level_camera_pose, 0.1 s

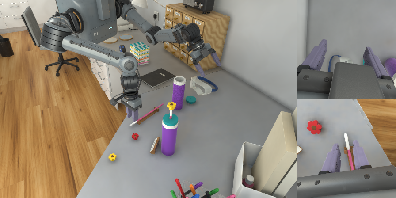R -83 670 736, 0 100 0, -70 0 71, 30. L 307 499 899, 54 80 -26, -83 44 -34, 84. Base. Camera 1567, 0 61 80, 100 1 0
R479668434500600500430500571030 L577625475554580474417544466084 B500500500

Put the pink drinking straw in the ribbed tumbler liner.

L577638482535591476407530479084
